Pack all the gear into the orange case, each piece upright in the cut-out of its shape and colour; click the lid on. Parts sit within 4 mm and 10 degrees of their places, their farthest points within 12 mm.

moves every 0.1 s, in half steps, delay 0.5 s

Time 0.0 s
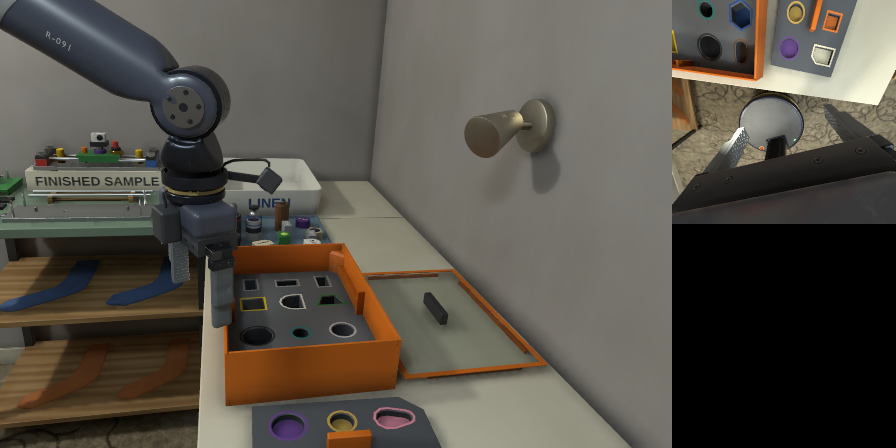C521 R466577379501600500561500421110e396472375

hold
B502502498
B508507493
B516514485
B524520478
B532526472
R500500502 B539532466
B543535462
B547538458
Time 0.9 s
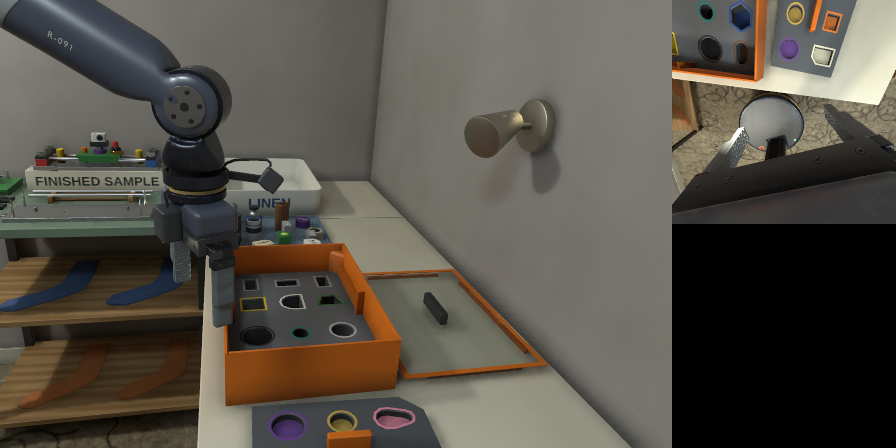C521 R467577380501600500560500420110e397472377

B550540456
B552542454
B553542453
B551541455
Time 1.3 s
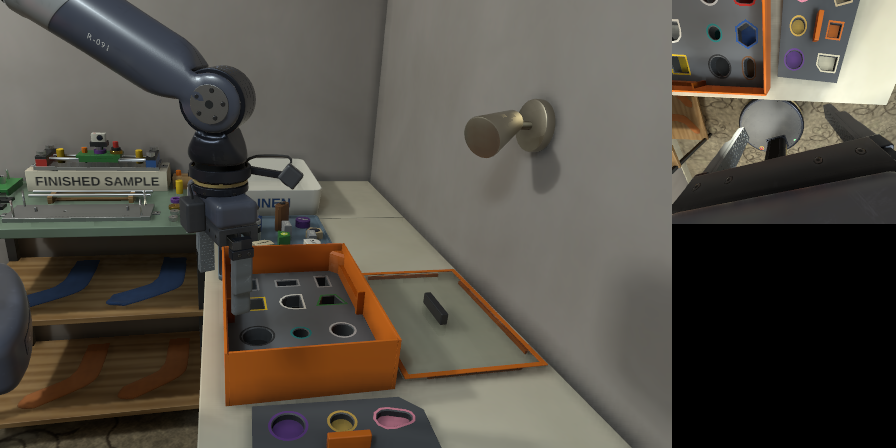C521 R472577388501600500552500415110e401472390

B547538458
B543535461
B538531465
B533527471
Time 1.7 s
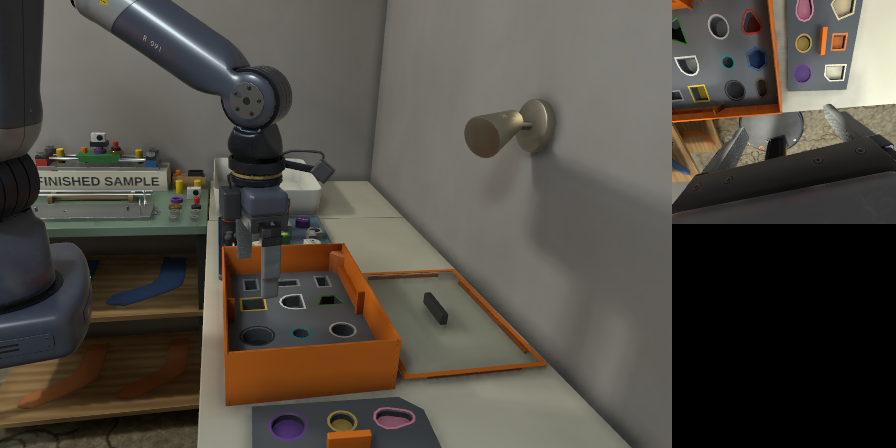C521 R482577399501600500540500408110e411472410

B525521478
B517515484
B509508491
hold
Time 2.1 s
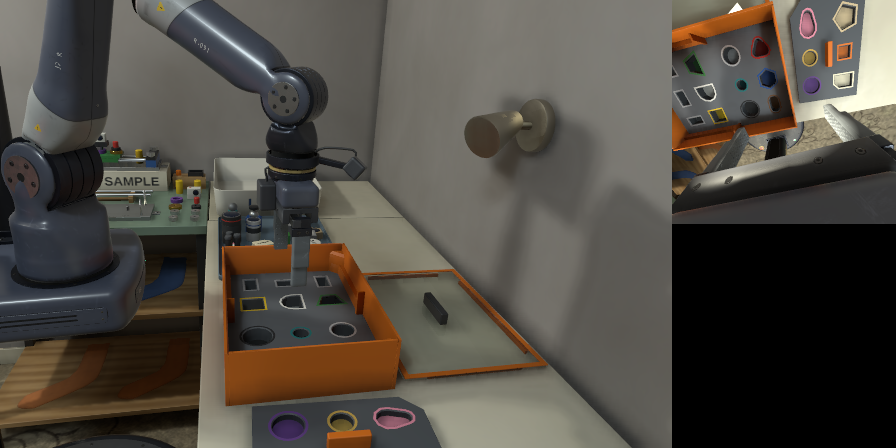C521 R491577408501600500528500404110e423472428

hold
hold
hold
hold
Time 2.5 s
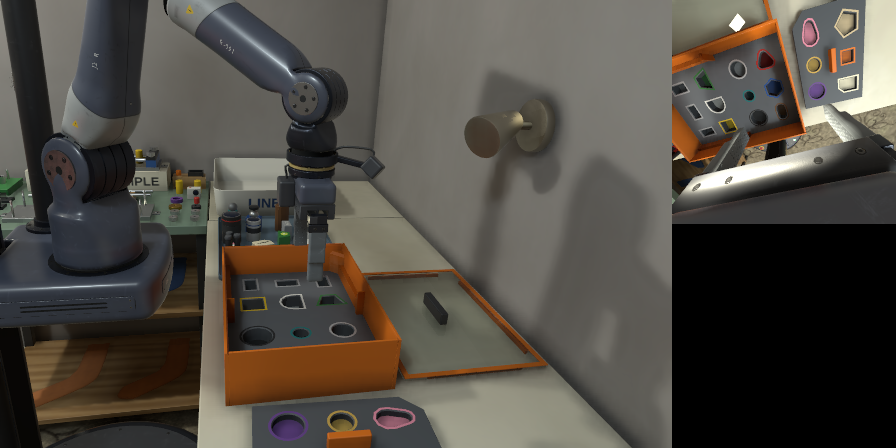C521 R497577411500600500522500402110e431472437

R499504514500504500500
R498508532500510500500
R498514557500520500500
R499522578500526500460
R497526592500530500460
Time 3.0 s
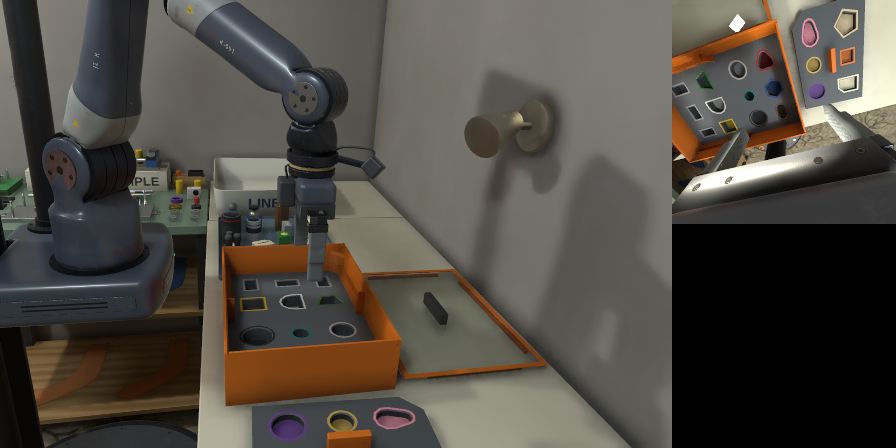C521 R497577411501600500522500402110e432472437

R497528596500532500460
R497528596500532500460
R496528598500532500468
R497528600500534498500
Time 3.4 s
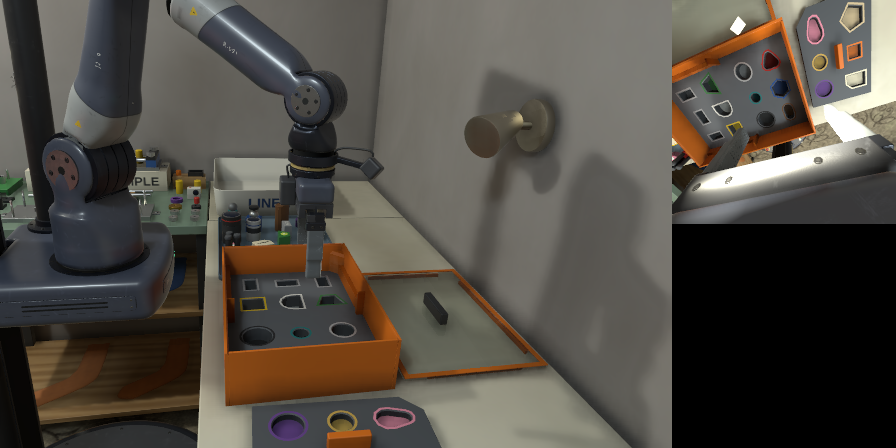C521 R497579418500600500514500401110e432471440

R497528600502534499500
R497528596502532500500
R498528597502532500500
R498528598500534500500
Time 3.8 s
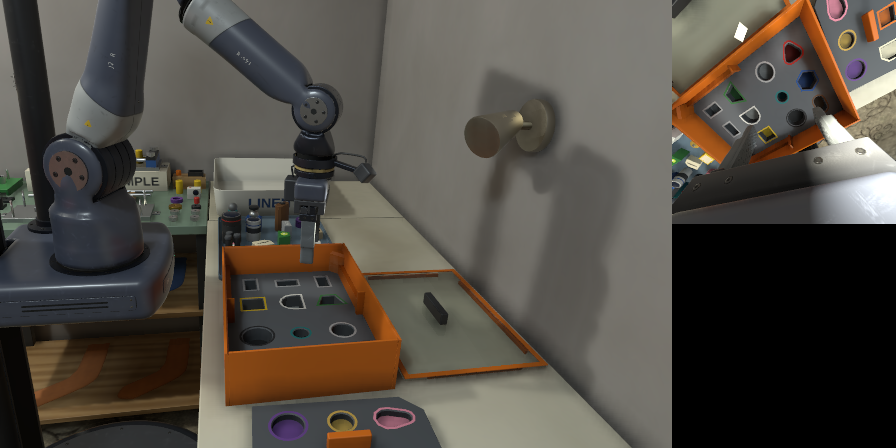C521 R497585439500600499491499400077e434472446

R498528597500534498500
R498528597502532499500
R497528596502532500500
R498528597500532500500
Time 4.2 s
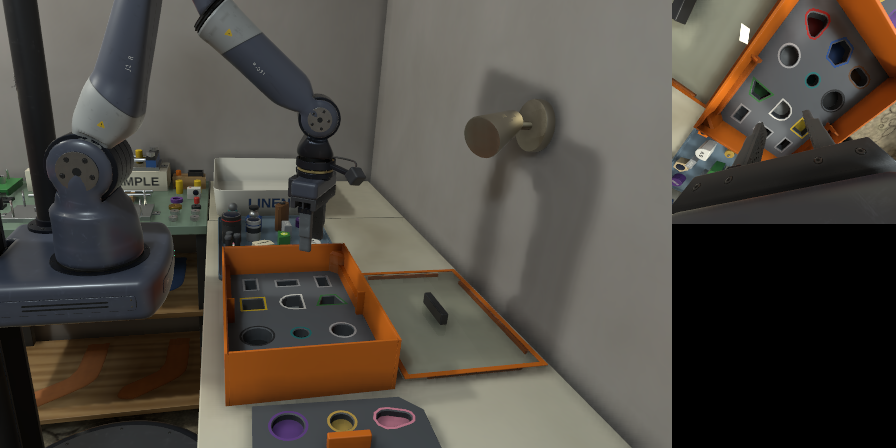C521 R497591461500600499466499406054e438473454

R498528597500534498500
R499530595502534499500
R497532594502532500500
R497534594502532500500
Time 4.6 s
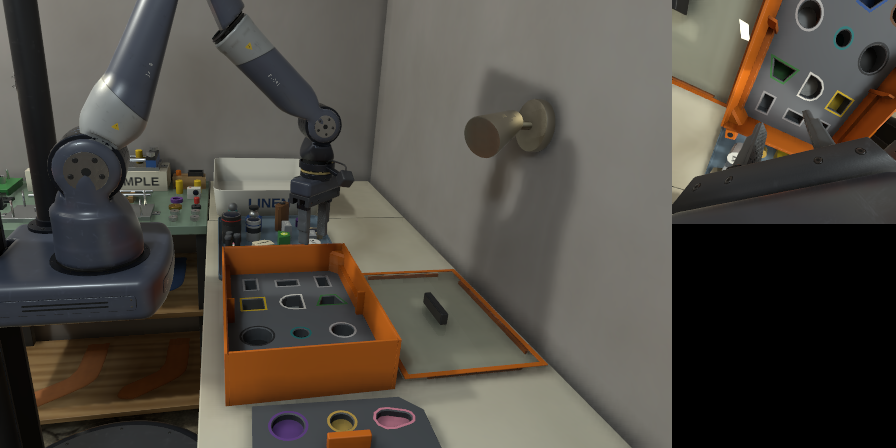C521 R497598483500600499444500417054e443477464

R498536590502530499500
R497538584500528498500
R497534569500524500500
R498526547502516500500
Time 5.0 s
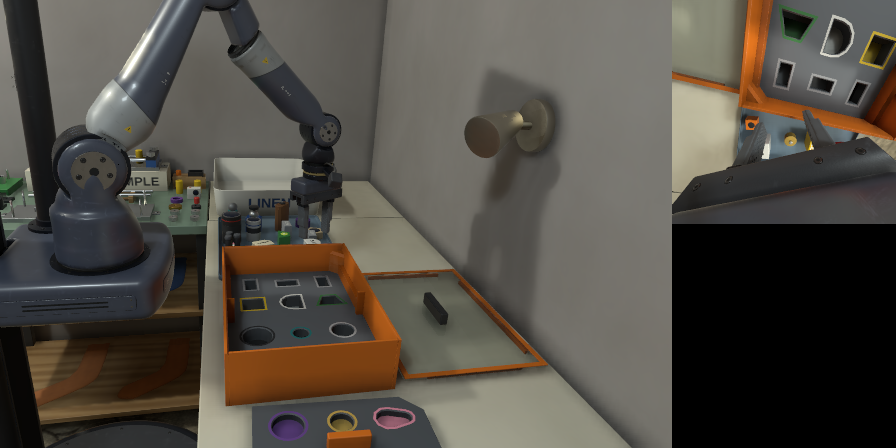C521 R497604504500600499425500434054e448483476

R499518527502510499500
R499512514
R500508506500502500500
hold
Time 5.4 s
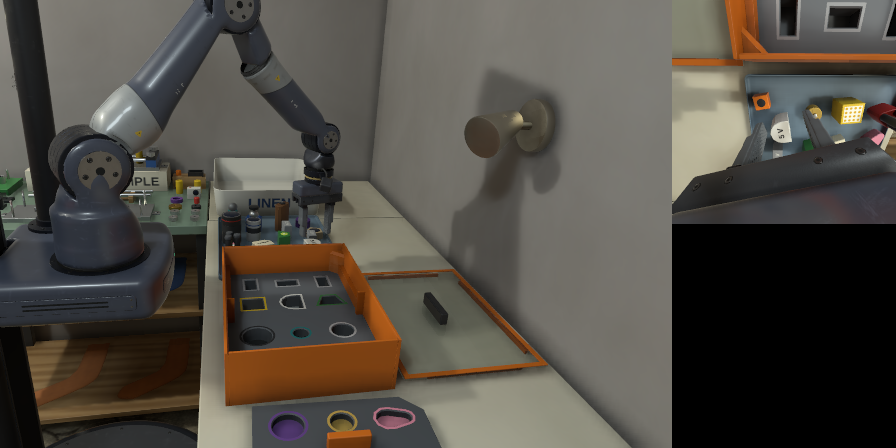C521 R497613524500600499412500452054e452492489

hold
hold
hold
hold
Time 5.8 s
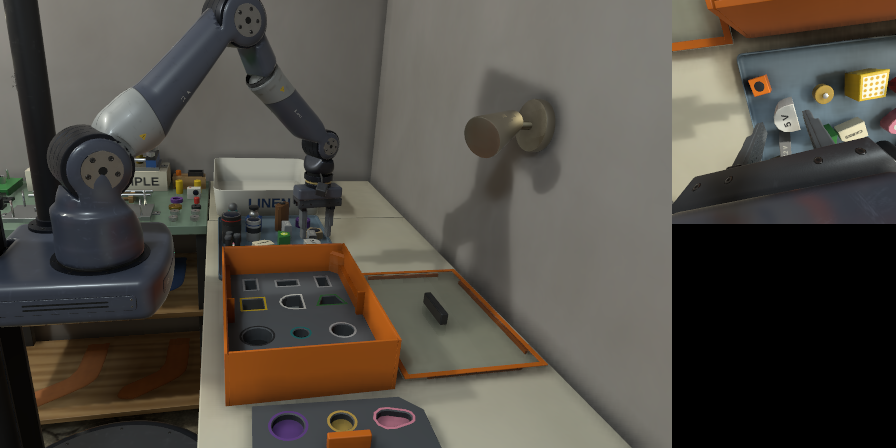C521 R496617532500600500408500460054e454497495

R497496495
hold
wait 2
R496506501
R493512502
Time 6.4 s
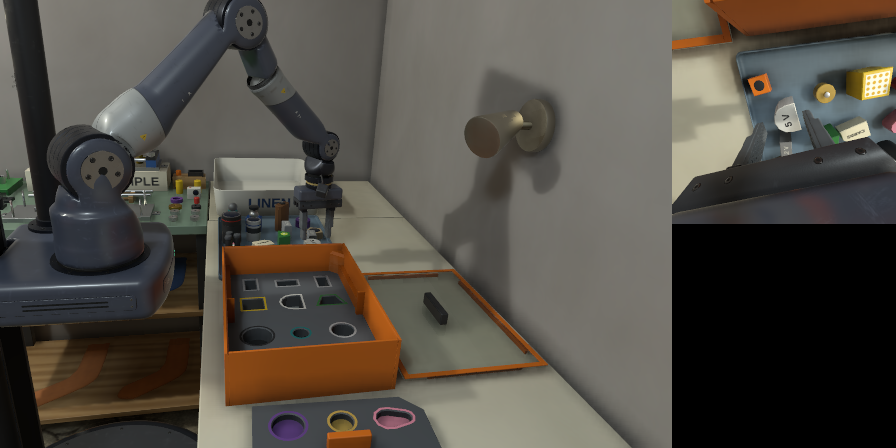C521 R497618533500600499408500461054e454498495

R495520503
R496524501502502500500
R498522500
R499514498
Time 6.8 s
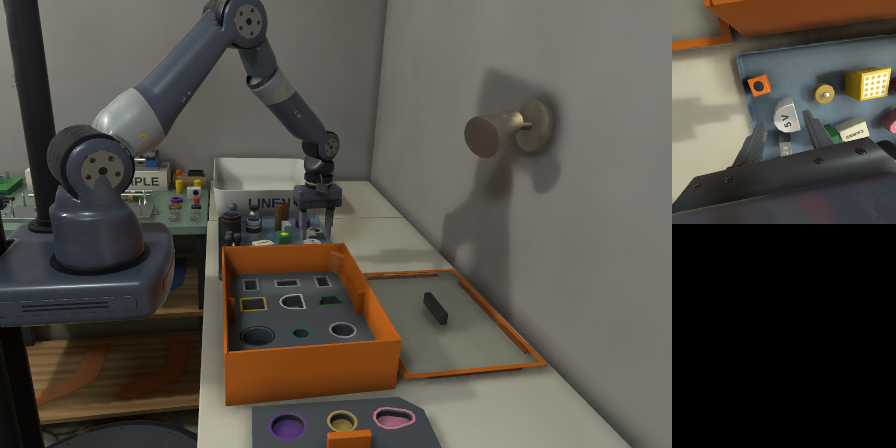C521 R496618532500600499408500461054e454497495

R499506498
hold
hold
R499498498500500500471
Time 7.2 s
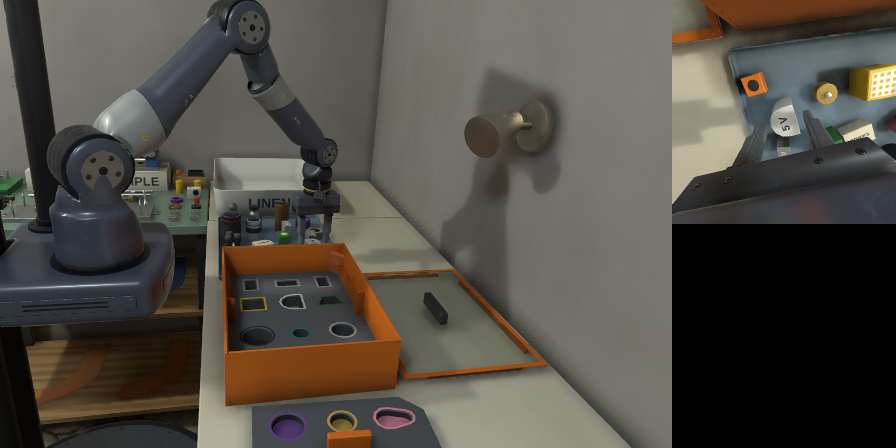C521 R496623533500600500408500461054e455500497

hold
hold
hold
hold
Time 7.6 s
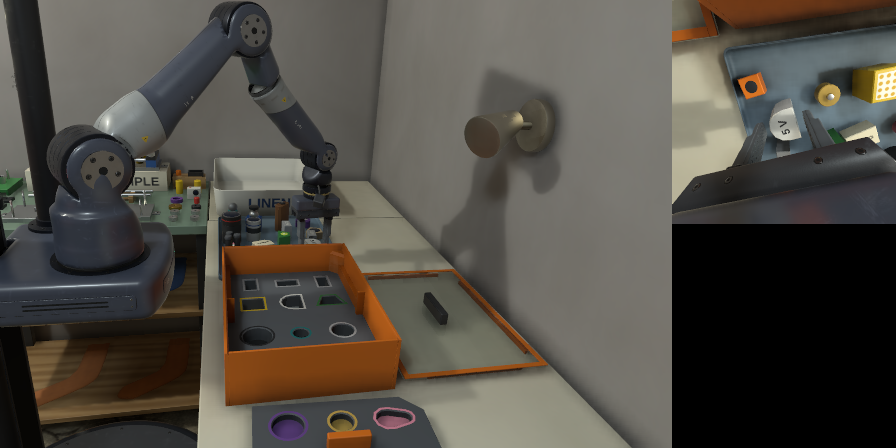C521 R496624533500600500408500462054e456501497

hold
R500496498
R500482498500498500500
R499464496500494500500
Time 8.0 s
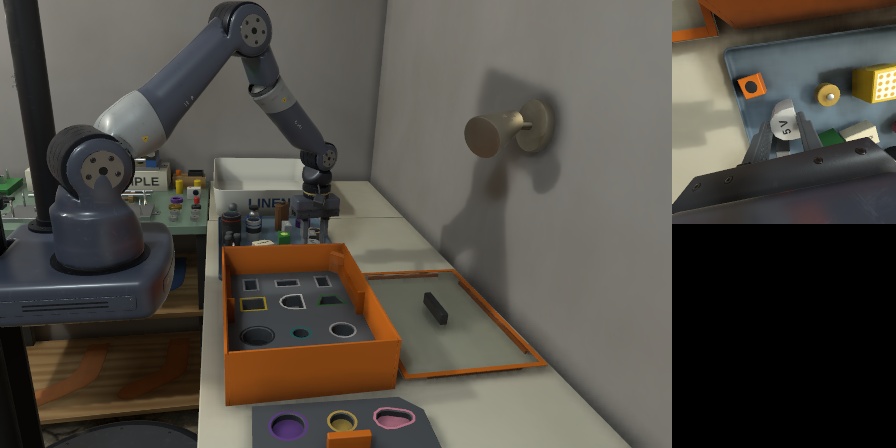C521 R496624533500600500408500462037e456501497

R497450487500484498500
R498446477500474500500
R497454470500466500500
R496464466500462500500
R496470466500462500500
R496472468500464500500
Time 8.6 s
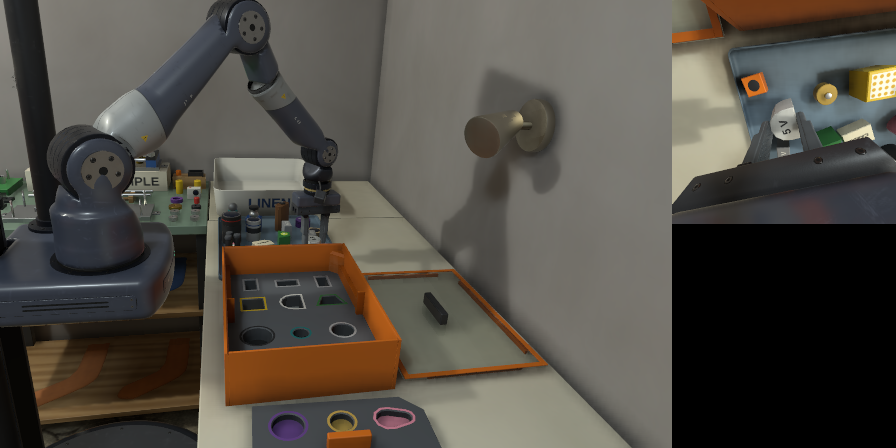C521 R496621533500600500409500460036e454499496

R496474468500464502500
R498472468500462502500
R498472468500462500500
R496472468500462500500
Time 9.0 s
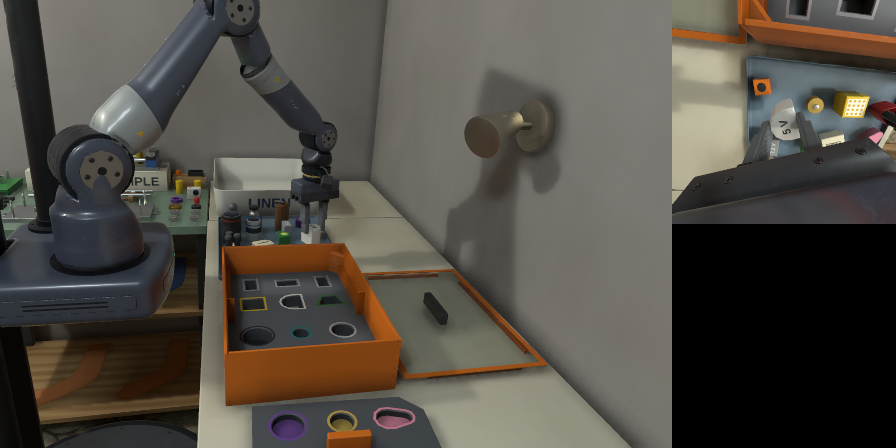C521 R495611527500600500421500439036e451491490

R496474468500464500500
R496474468500464500500
R496474468500462500500
R498478468500462500500
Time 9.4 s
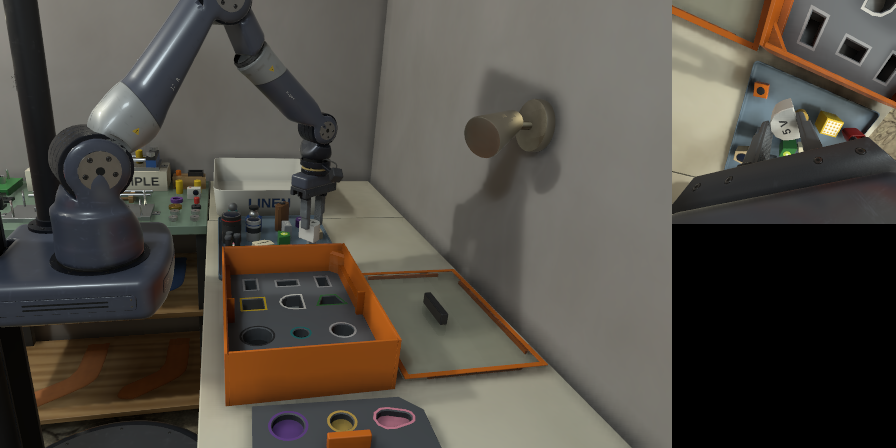C521 R494605521500600500441500419036e448487485

R498482468500462500500
R496486468500462500500
R496492468500462500500
R496496468500464502500
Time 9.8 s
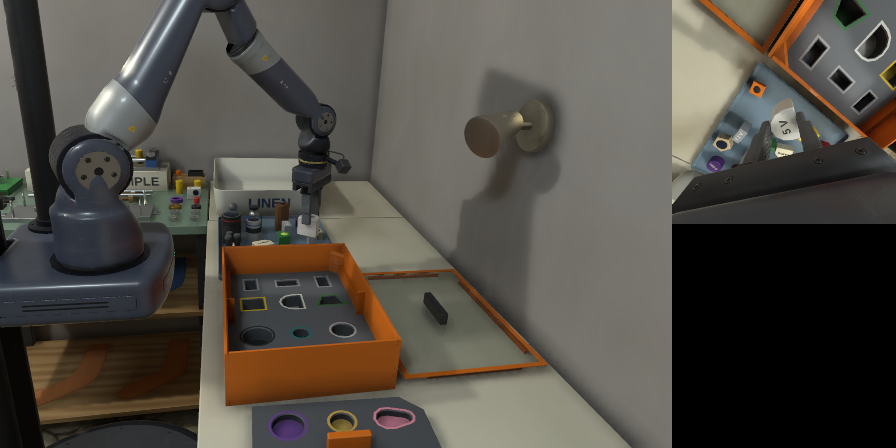C521 R493600514500600500466500406036e444482479

R496498468500464502500
R496498468500462500500
R498498468500462500500
R498498468500462500500
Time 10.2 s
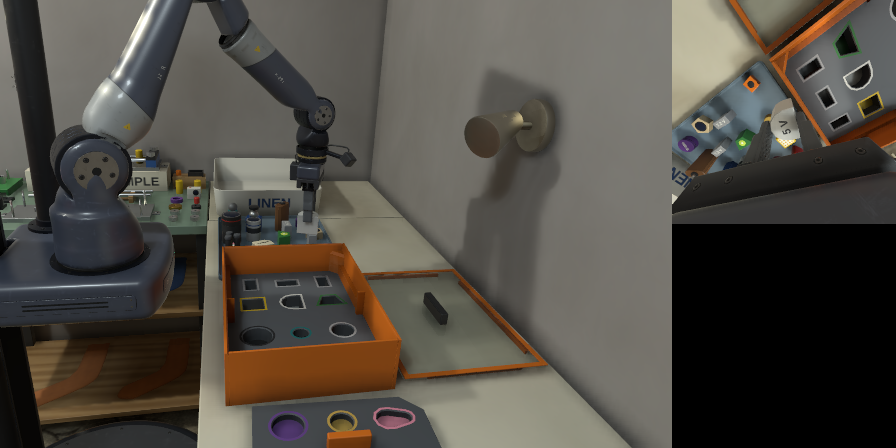C521 R493596507500600500495500400036e442479475

R495500470500464500500
R496500468500462500500
R496504468500462500500
R496508468500462500500
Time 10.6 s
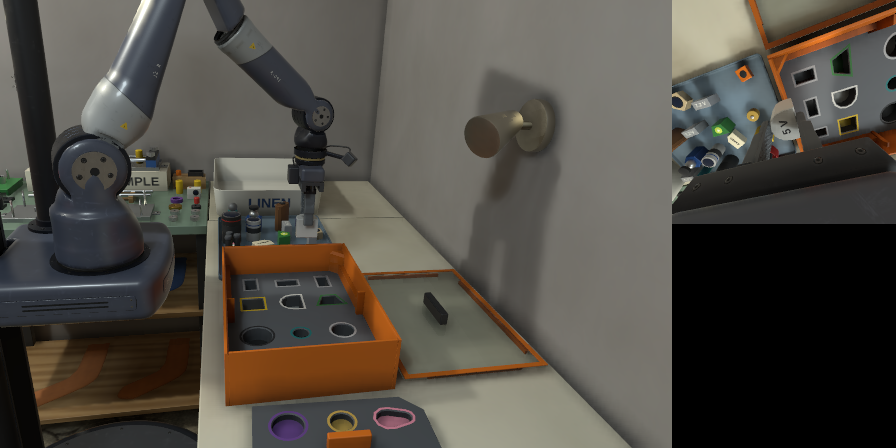C521 R492596501500600500523500403036e441477471

R496510468500462500500
R498512468500464500500
R496514468500464500500
R496516468500462500500
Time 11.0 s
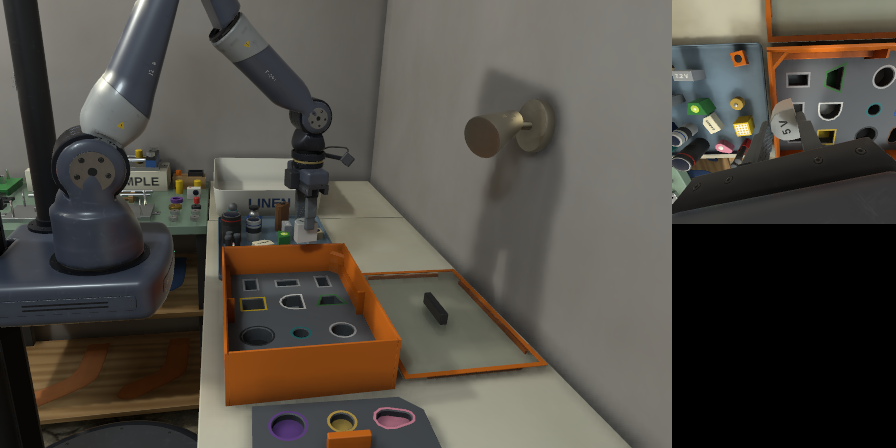C521 R491596494500600500550500413036e440476468

R496516468500462500500
R496516468500462500500
R495516470500462500500
R497516470500462500500
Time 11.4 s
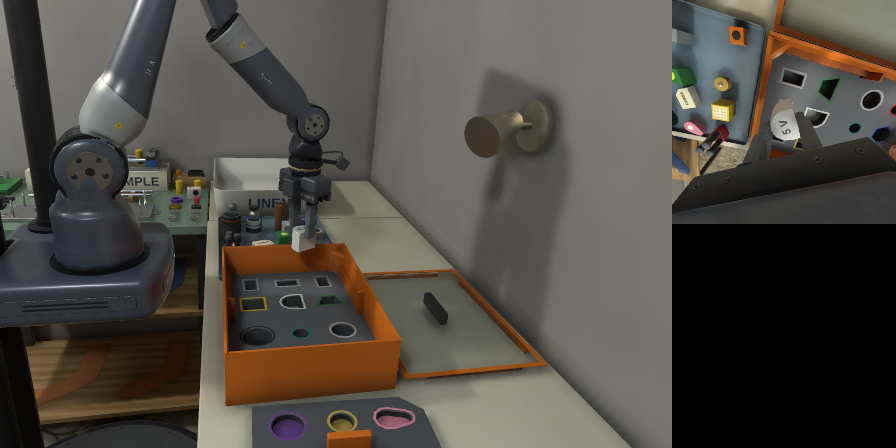C521 R490598487500600500572500431036e440476466

R496516468500464500500
R496516468500462500500
R496516468500462500500
R496516468500462500500
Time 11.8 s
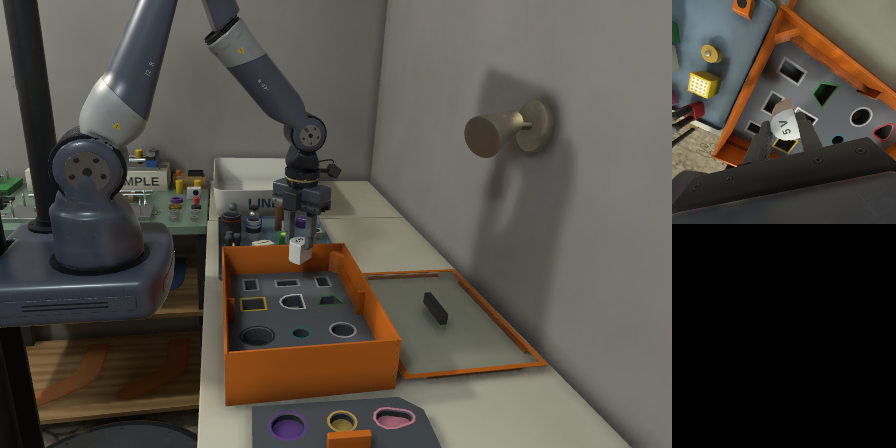C521 R490602480500600500589500455036e442476464

R495516470500464500500
R497520470500464500500
R496524474500470500500
R498524483500478500500
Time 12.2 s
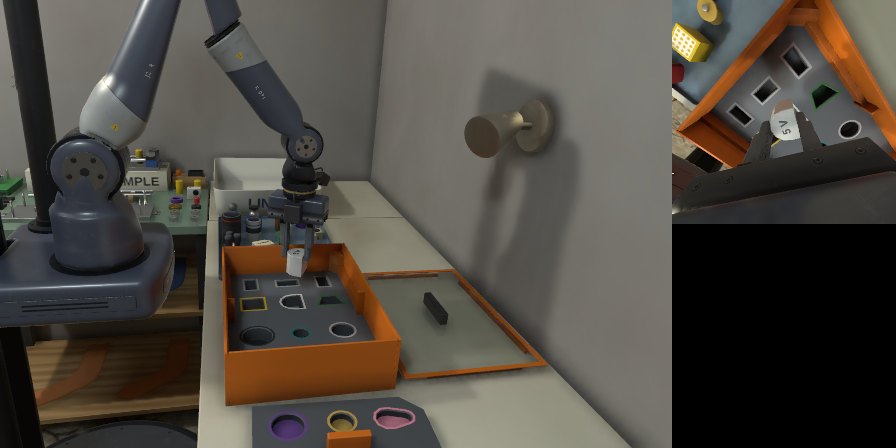C521 R489606474500600500598500482036e444477461

R499518489500486500500
R500512494
R499506498500498500500
hold
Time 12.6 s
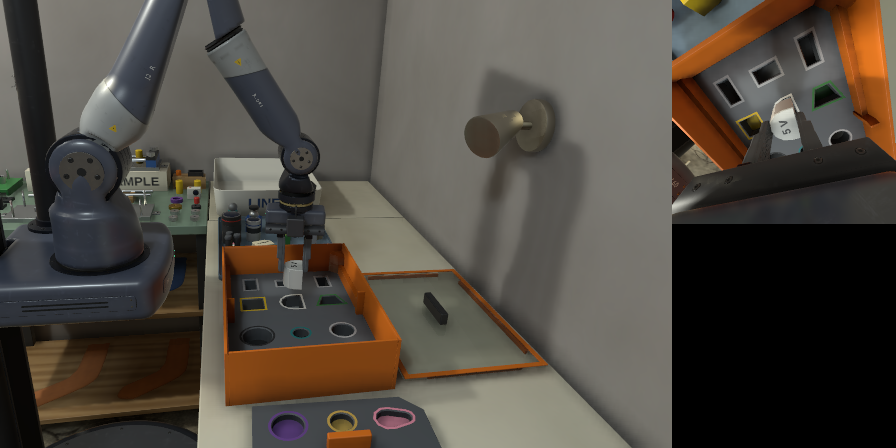C521 R488610467500600500599500510036e448479459

hold
hold
hold
hold
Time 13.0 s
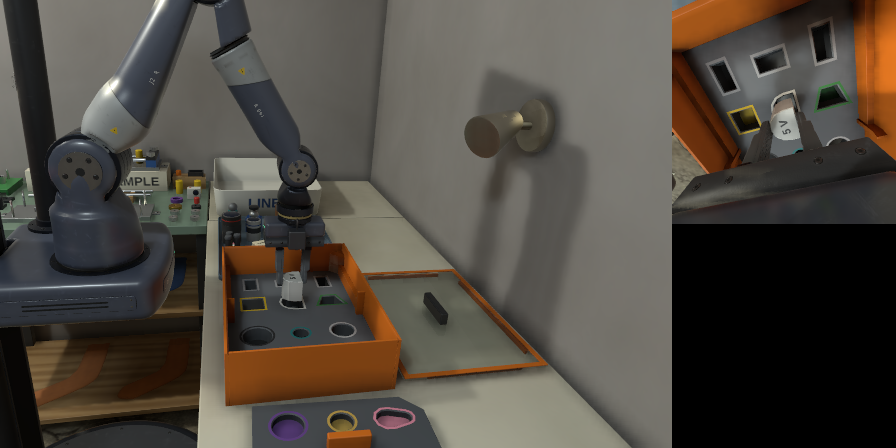C521 R488615464500600500598500521036e451481458

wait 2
R500502500
R503504503
R503506503
R502508500
R499510498
R499510498
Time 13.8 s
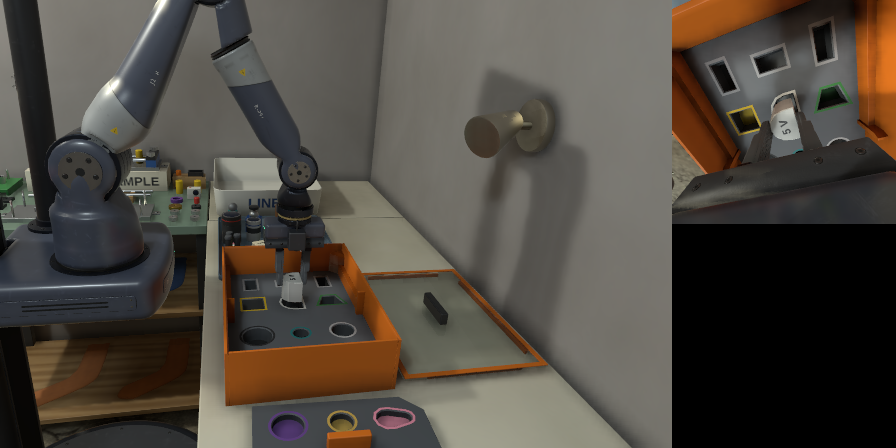C521 R488615465500600500598500522036e452481458

R498510500
R500510500
R498510500
R498510500
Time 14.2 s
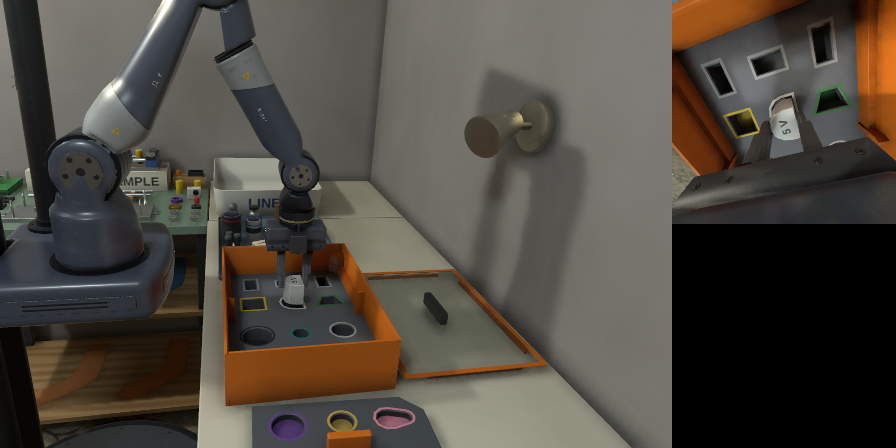C521 R489617465500600500598500522036e453482459

R498510500
R500508498
R500508498
R498510500
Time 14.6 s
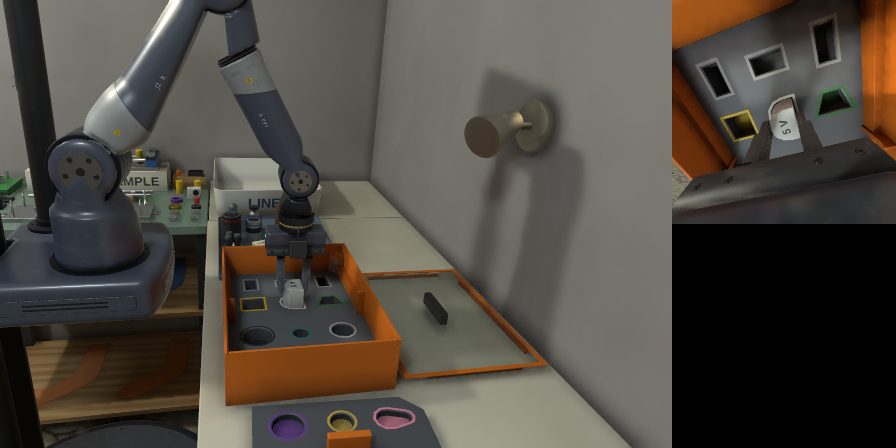C521 R489620465500600500598500522036e455484459

R498510500
R498510500
R500508498
R500506500
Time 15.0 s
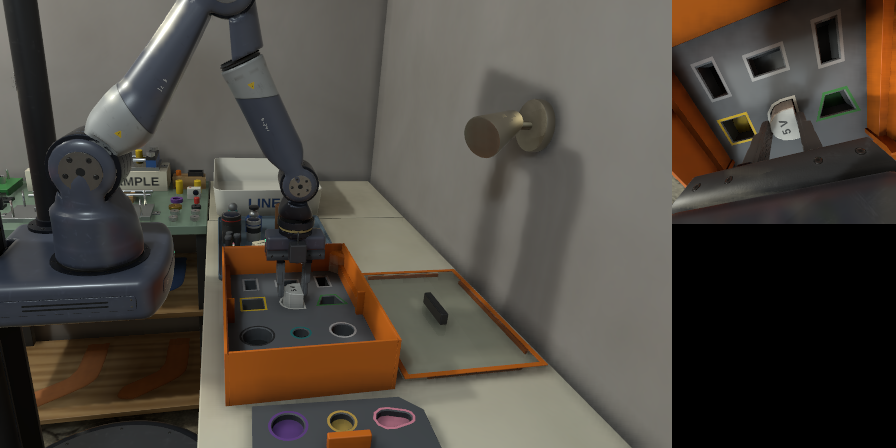C521 R489622465500600500598500522036e457485459

R498502500
hold
hold
R500498500
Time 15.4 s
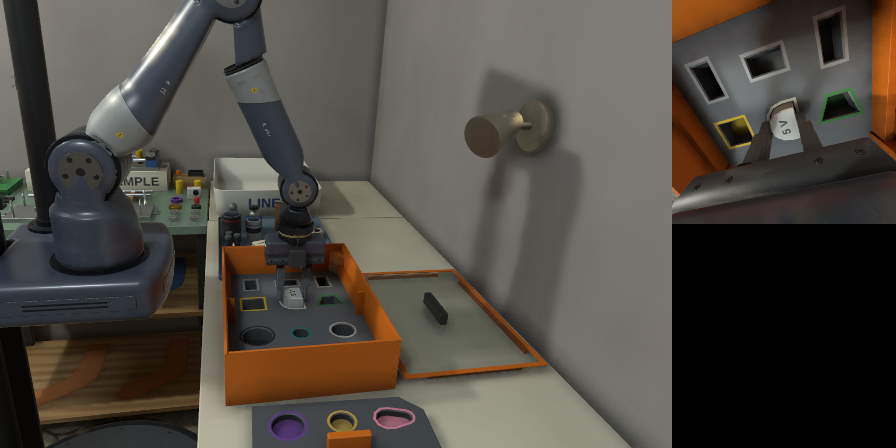C521 R488624465500600500598500522036e459487460

hold
hold
hold
R499500498500500500511
hold
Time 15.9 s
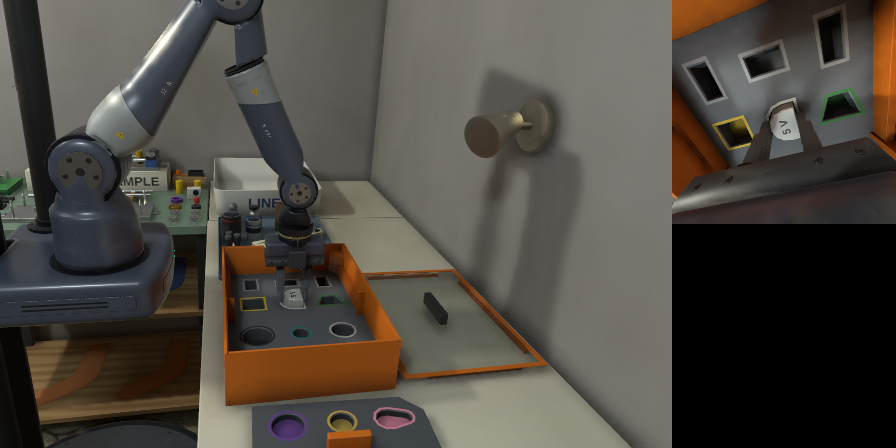C521 R489625465500600500598500522036e460487460

hold
hold
hold
R500488502
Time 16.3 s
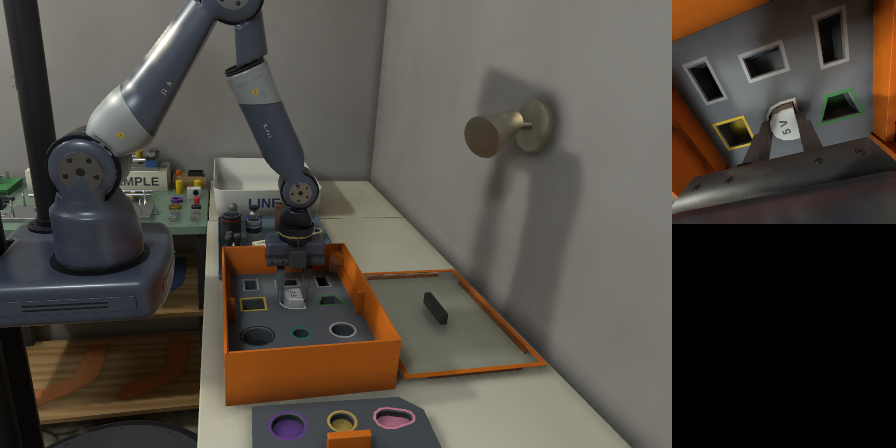C521 R489625465500600500598500522036e460487460

R499476504
R498462518
R500452539500500500490
R502450565
R504456583
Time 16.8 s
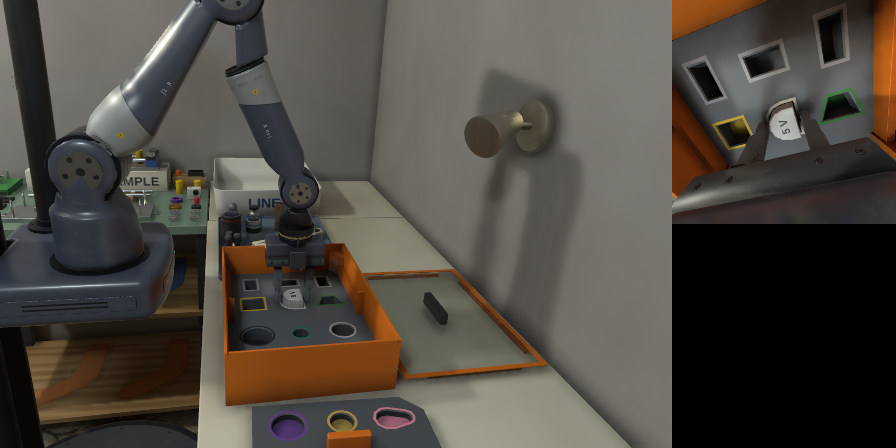C521 R489625465499600500598501522047e460487460

R504460592500502500500
R503462594
R505472596
R504486598502502500500
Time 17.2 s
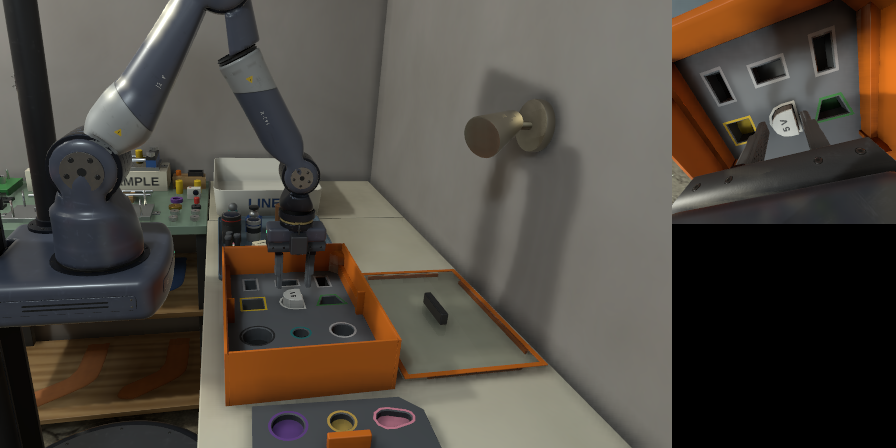C521 R489617469500600500598500522046e453483461

R504500600
R504510598
R504518598
R504522598500502498500
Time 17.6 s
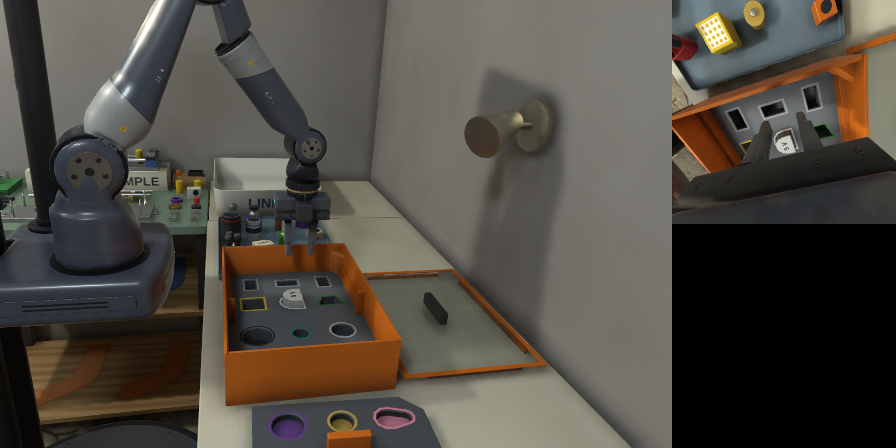C521 R490608489500600499598500521037e447480470

R504524598
R504524600
R504522592502502500500
R503520579
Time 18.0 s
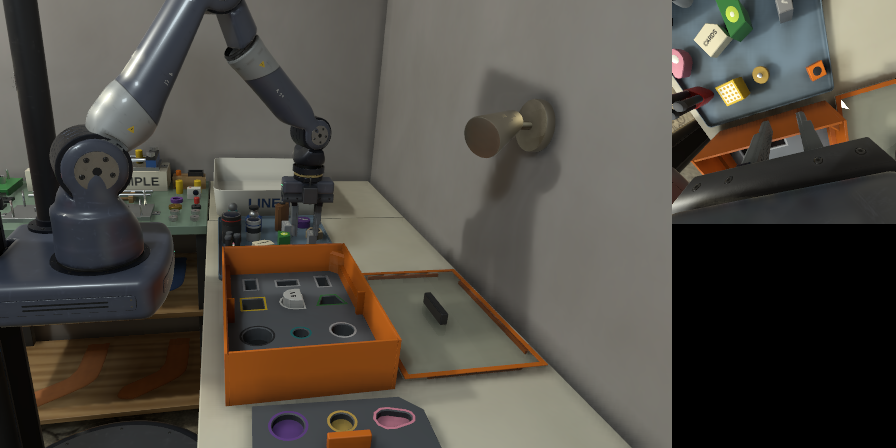C521 R491607511499600499598501520037e447484480

R502518558
R501516535
R500512516
R500506508
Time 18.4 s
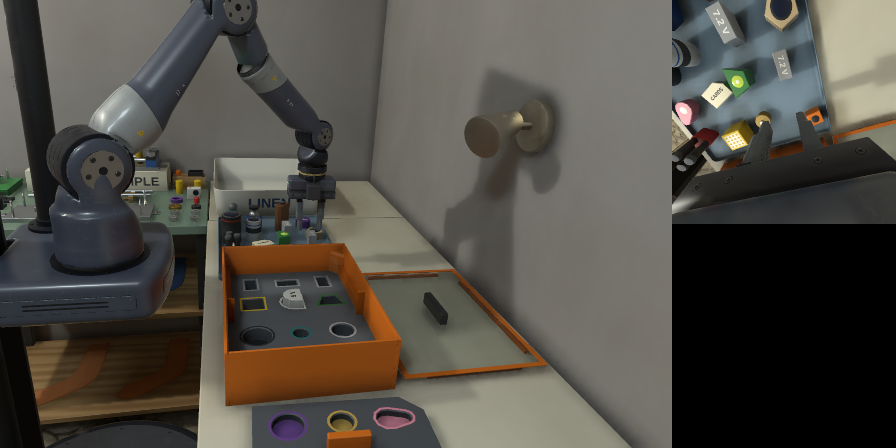C521 R493612533500600499598500519037e450493494

R499502504
hold
hold
hold
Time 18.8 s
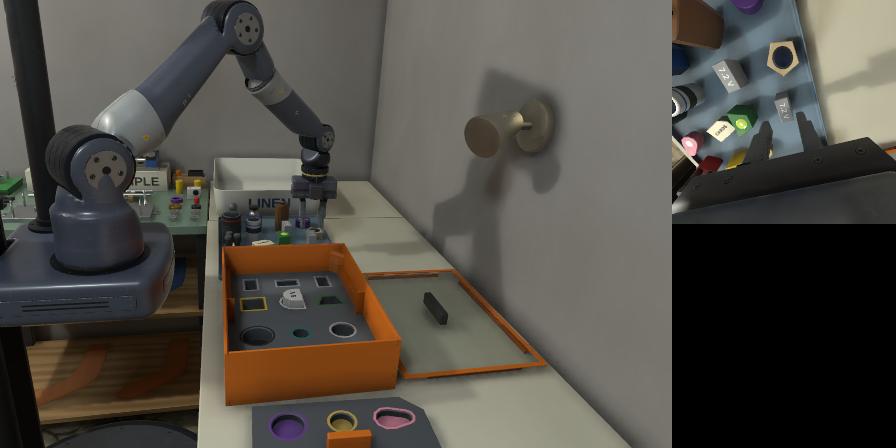C521 R493617546500600499598500518037e451501502

hold
R500506500
R500514500
R500522500
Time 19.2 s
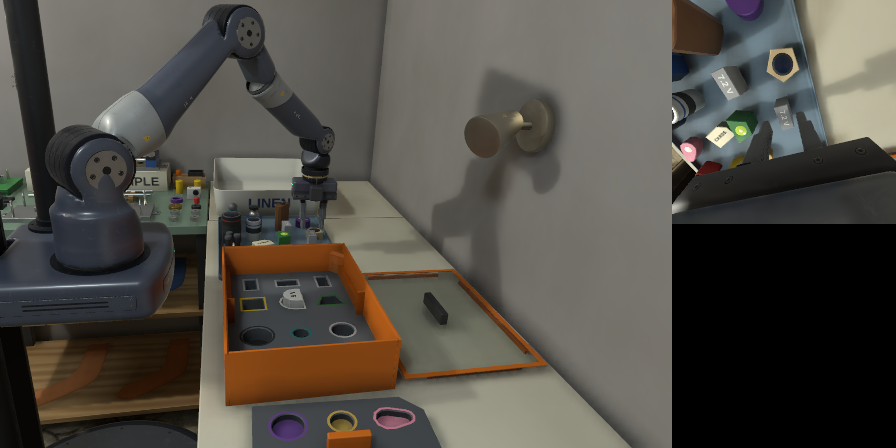C521 R494618548500600500598500518037e452502503

R499526498
R499522498
R499514498
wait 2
R500498498500500498472
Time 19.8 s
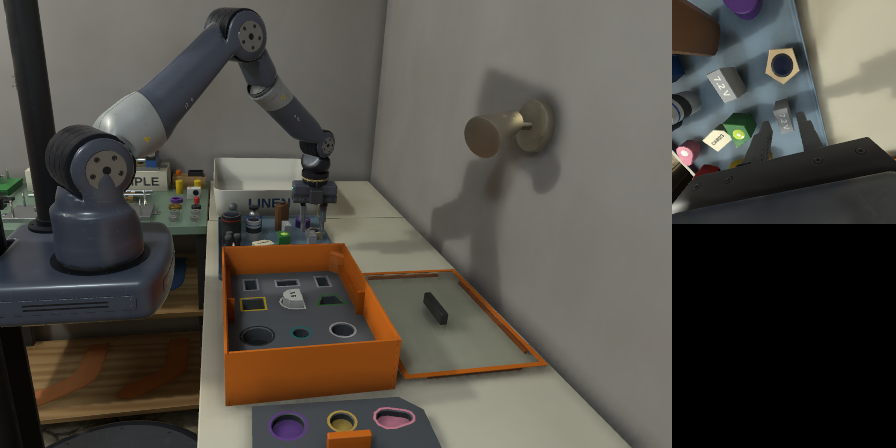C521 R494621548500600500598500518037e453504504

hold
hold
hold
hold
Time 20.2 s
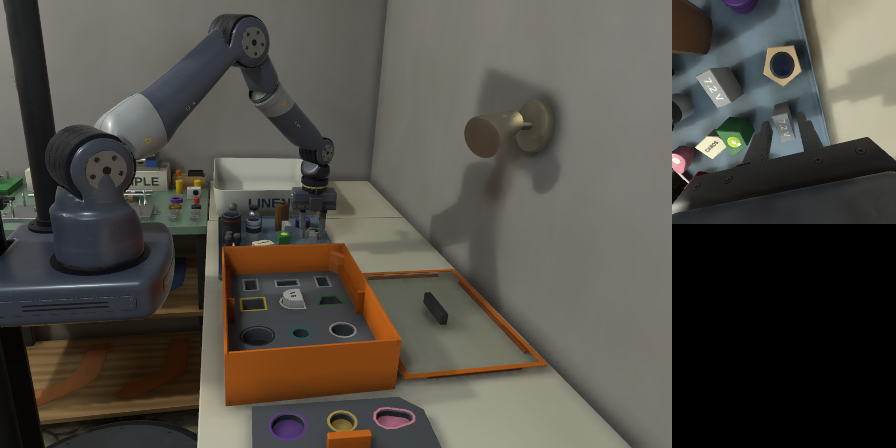C521 R494625548500600500598500518037e454506505

hold
R499496498
R499482498
R500466494
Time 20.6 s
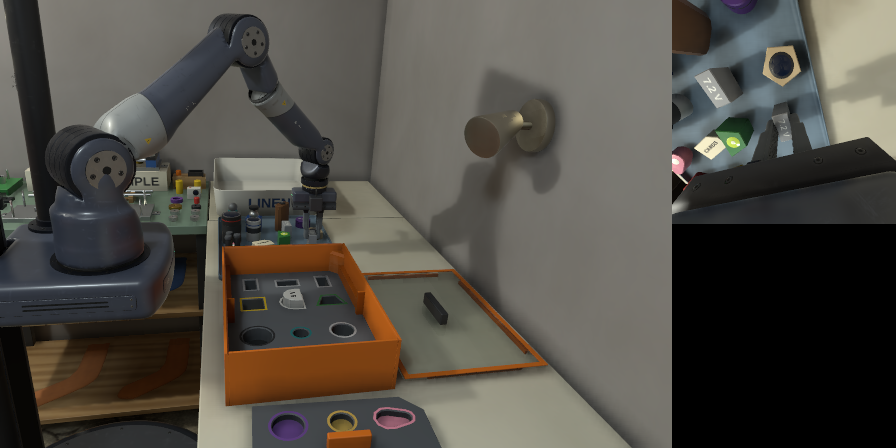C521 R494625548500600500598500518020e454506505

R502448474
R508438452
R512440429
R514444411500498502500
R516446403
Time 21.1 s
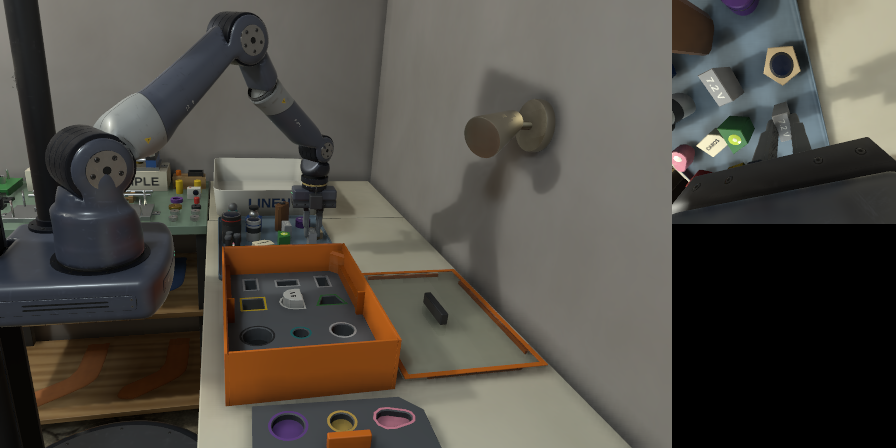C521 R494622548501600500598500518019e453505504

R516448405500498500500
R516450403
R515454401500498500500
R515468399
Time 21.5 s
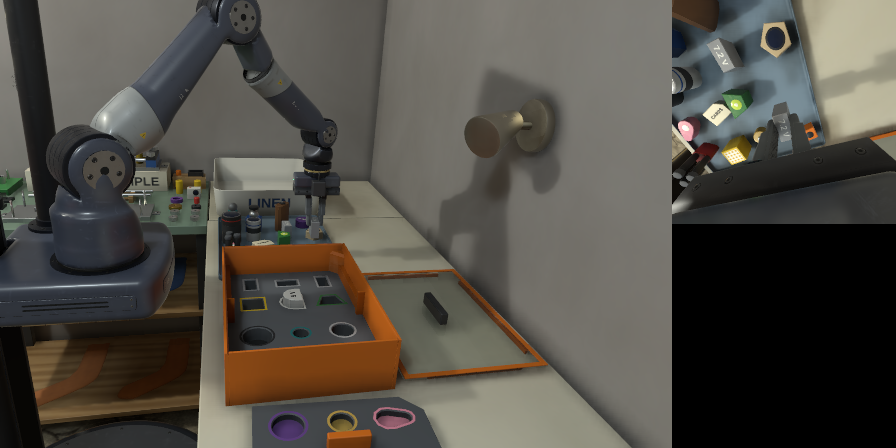C521 R496610536500600500598500518019e451496496

R515488401498498500500
R513516415
R511542431
R508564451
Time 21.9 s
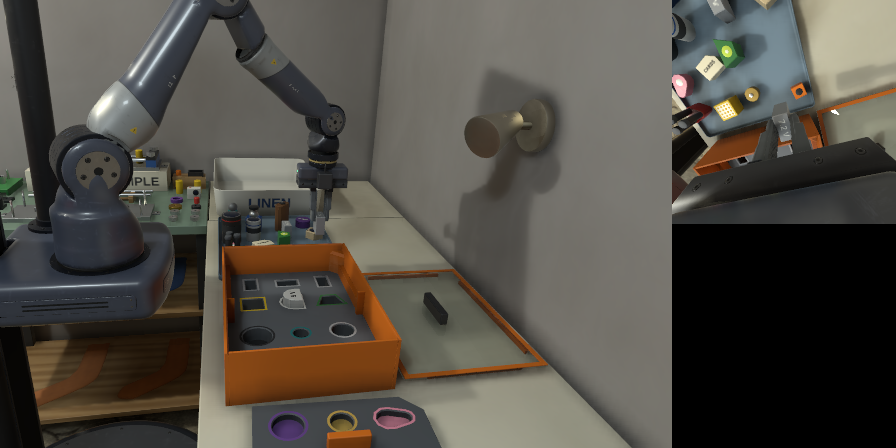C521 R499599515500600501598500520019e448485482

R504572466500498500500
R501558482
R500538490
R499520496
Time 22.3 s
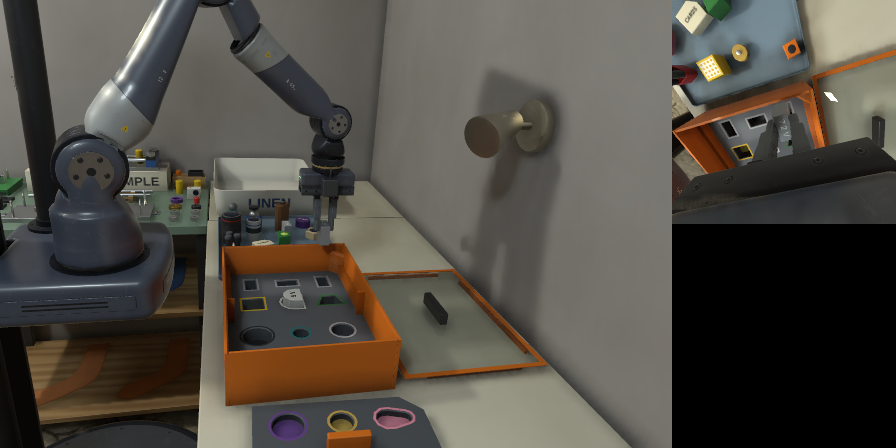C521 R502600495500600500598500521019e447481471

R499512498
hold
hold
hold
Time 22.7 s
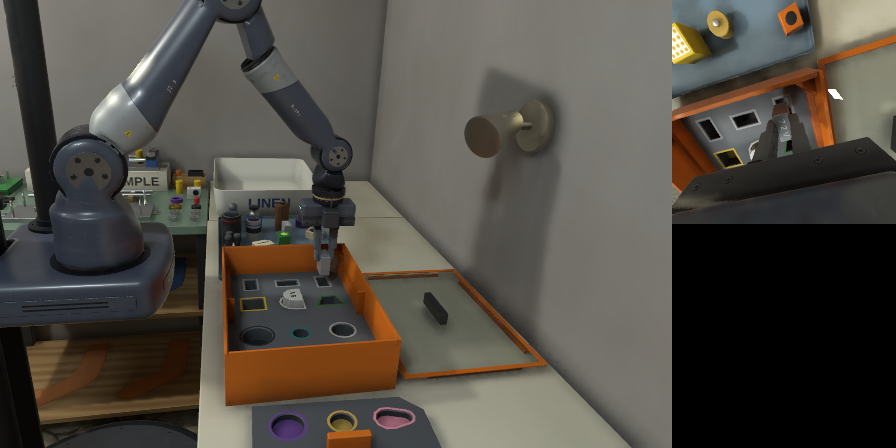C521 R503613489500600500598500522019e456487471

R500500500
R500504500
R500506500
R500508498
R500508498
R498508500
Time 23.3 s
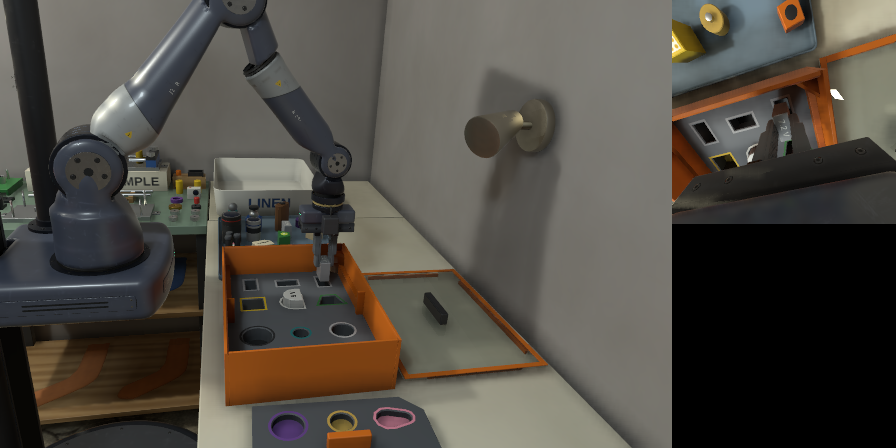C521 R503616489500600500598500522019e458488471

R498508500
R499510498
R499510498
R498510500
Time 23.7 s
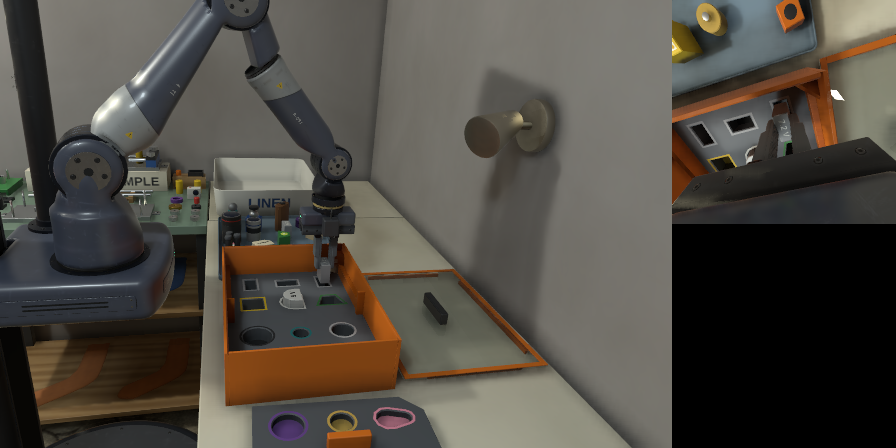C521 R503617489500600500598500522019e459489472

R498510500
R500508498
R500508498
R498508500
